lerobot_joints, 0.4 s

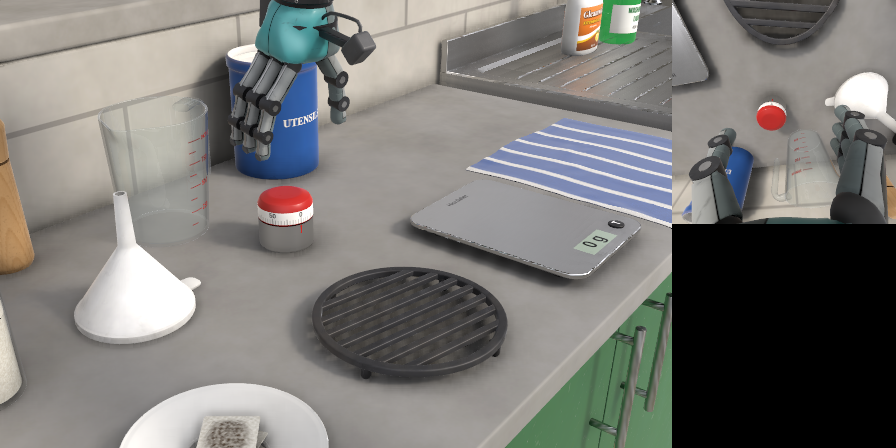R joints 55 47 59 0 66 -94, 387 -524 161, 8 -11 -99, 77 63 -1, 100, tips 0 -58 122, 19 57 124, 0 57 124, -19 57 124. Camera 402 214 404, -7 -90 -43, -100 8 -1
{"j1.pos": 55.0, "j2.pos": 46.8, "j3.pos": 59.4, "j4.pos": -0.3, "j5.pos": 65.9, "j6.pos": -94.0, "grip.pos": 94, "thumb_x.pos": 0.0, "thumb_y.pos": -58.2, "thumb_z.pos": 121.9, "index_x.pos": 19.3, "index_y.pos": 56.5, "index_z.pos": 123.5, "middle_x.pos": 0.0, "middle_y.pos": 56.5, "middle_z.pos": 123.5, "ring_x.pos": -19.3, "ring_y.pos": 56.5, "ring_z.pos": 123.5}

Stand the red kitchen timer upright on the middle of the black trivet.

{"j1.pos": 56.8, "j2.pos": 57.0, "j3.pos": 47.7, "j4.pos": -0.3, "j5.pos": 65.2, "j6.pos": -90.1, "grip.pos": 95, "thumb_x.pos": 0.0, "thumb_y.pos": -58.1, "thumb_z.pos": 121.9, "index_x.pos": 19.3, "index_y.pos": 56.8, "index_z.pos": 123.4, "middle_x.pos": 0.0, "middle_y.pos": 56.8, "middle_z.pos": 123.4, "ring_x.pos": -19.3, "ring_y.pos": 56.8, "ring_z.pos": 123.4}
